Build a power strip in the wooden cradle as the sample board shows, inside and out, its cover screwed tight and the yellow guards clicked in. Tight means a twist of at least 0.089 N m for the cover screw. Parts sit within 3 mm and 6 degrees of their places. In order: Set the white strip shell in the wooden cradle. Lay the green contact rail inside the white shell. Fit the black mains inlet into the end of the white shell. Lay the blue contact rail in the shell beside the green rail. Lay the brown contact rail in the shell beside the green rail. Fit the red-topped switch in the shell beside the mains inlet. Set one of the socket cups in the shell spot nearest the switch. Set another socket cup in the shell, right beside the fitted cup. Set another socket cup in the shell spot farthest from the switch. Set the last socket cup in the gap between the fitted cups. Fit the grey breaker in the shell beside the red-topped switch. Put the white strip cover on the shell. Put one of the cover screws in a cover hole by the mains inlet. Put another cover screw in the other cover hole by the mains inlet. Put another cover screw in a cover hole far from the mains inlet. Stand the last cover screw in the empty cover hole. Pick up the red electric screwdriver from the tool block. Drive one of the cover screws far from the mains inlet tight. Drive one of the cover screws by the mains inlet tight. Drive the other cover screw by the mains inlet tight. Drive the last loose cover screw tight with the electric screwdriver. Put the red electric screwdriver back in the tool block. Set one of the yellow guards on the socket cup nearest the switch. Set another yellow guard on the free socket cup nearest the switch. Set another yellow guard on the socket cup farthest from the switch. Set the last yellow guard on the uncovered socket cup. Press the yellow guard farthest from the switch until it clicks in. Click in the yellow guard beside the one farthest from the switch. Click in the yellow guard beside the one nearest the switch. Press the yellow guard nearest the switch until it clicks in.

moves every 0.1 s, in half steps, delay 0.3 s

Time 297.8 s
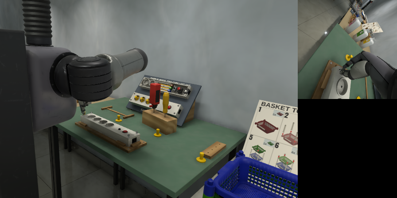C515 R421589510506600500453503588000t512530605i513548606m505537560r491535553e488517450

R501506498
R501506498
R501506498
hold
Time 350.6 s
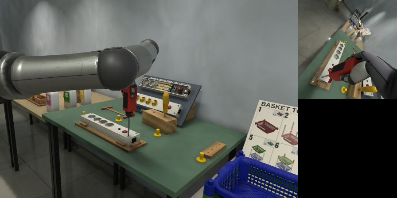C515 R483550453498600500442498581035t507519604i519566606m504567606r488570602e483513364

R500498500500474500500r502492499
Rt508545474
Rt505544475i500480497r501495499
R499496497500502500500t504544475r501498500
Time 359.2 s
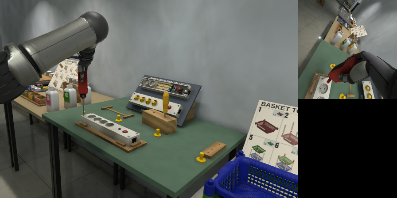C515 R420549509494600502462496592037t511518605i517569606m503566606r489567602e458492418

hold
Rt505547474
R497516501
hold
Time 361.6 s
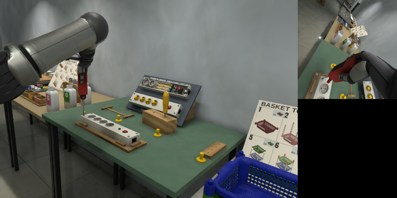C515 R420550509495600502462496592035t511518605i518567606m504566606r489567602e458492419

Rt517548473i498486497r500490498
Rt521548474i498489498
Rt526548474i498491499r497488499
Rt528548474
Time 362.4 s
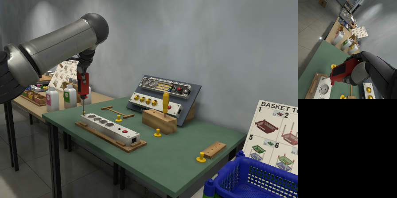C515 R420550508494600503460495592032t497519602i519562606m507566605r490573602e458493419

R502508501496478500500
R503504499497464501500i497489498m493470488
R503500499499456502500
R503500499499454502500
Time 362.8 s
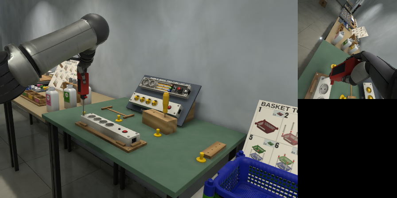C515 R420550509495600502459496591033t500519603i519562606m511566605r489572602e459494419

R503500499499452502500i496485497m492470487r501491499
R501500498499454502500
R501500498499456502500t513549470i496482496m495470487r501492499
R501500498500468500500m499472489
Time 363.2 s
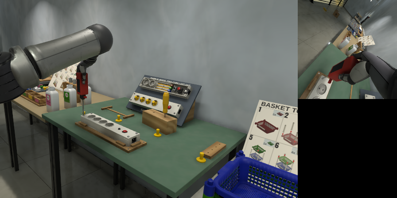C515 R421550508494600500438496578035t511518604i521565606m512566606r488567602e461501421

hold
Rt507547472i499480496m501473490r503494499
R499498497500502500500
hold
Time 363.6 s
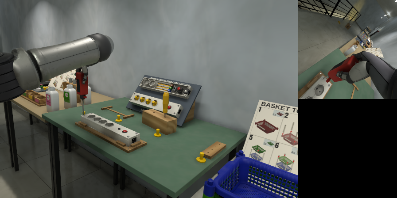C515 R421550508494600498419496559035t519519604i517567606m503565606r487563601e459507425

Rt504547472r503494499
R498498499500502500500
R500496500500496500500
R500494500500490500500t504547472m502474490
R500490500500486500500
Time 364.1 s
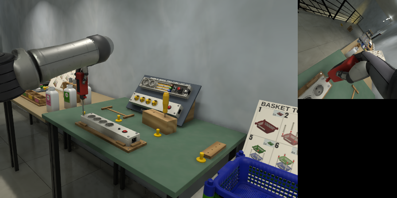C515 R421550508493600498417496556034t520519605i516567606m502565606r488563602e458507426

R499488497500486500500t502547473i501480496
R497484497
R497484497501496498500
Rt499547473r501494499
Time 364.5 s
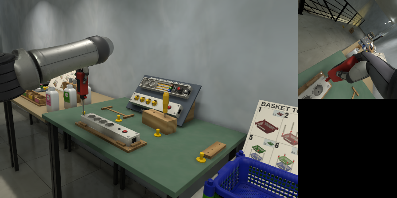C515 R422550509493600497414496551034t520519604i515567606m503564606r489562602e457508427

hold
R498494499t497547473
hold
R498494499500500500500t497547473r502496499
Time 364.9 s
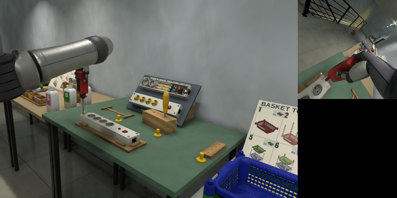C515 R422548508494600497412496547034t521519604i516567606m503564606r489561601e456508428

hold
Rt496547473i502480496r502495499
hold
R496482498
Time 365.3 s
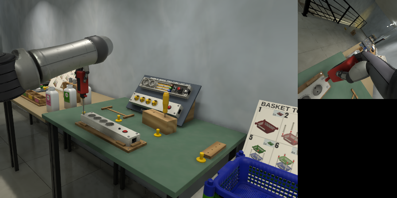C515 R422548508494600497412496547034t520519605i516567606m503564606r489561602e456508428

R496460498
R497440497
R497434497t498548472r501492498
R497448497
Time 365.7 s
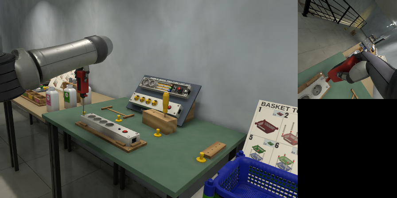C515 R422547509494600497412496547035t517519605i517567606m503565606r490563602e456508428

R496468498
Rt501548473i500482497m501473489r501492498
R498494499
hold
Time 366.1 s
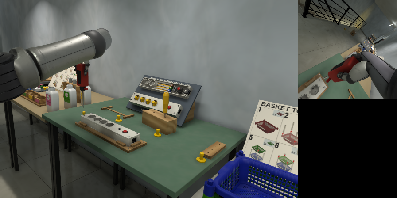C515 R422539508494600497412496547035t515518605i518567606m503565606r490564602e454504428

hold
Ri499484497r501491498 B502499500
B512497500
B527494501
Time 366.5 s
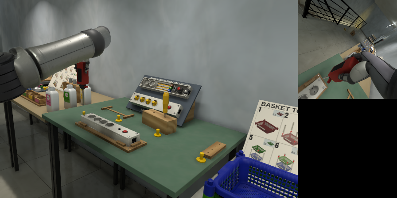C515 R422537508494600497412496547035t510518605i518566606m506566606r490567602e453503428

Rt507548473m498472488r501491498 B540491502
B544490502
B539491502
Ri500483497m502473489 B526494501
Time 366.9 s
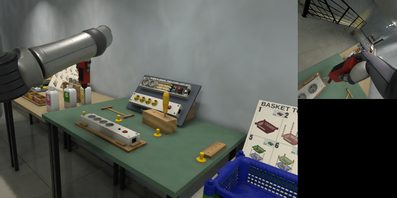C515 R424536511494600498412496547035t509518605i518566606m506566606r490567602e457503433

B510497500
hold
hold
hold
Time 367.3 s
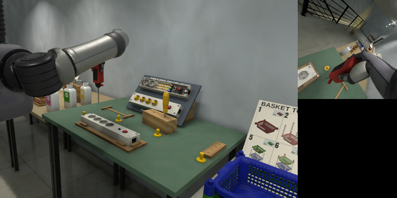C515 R437538527493600496412496547035t509518605i517566606m502566606r490566602e468503446

Rt508548473r500492499
hold
hold
hold
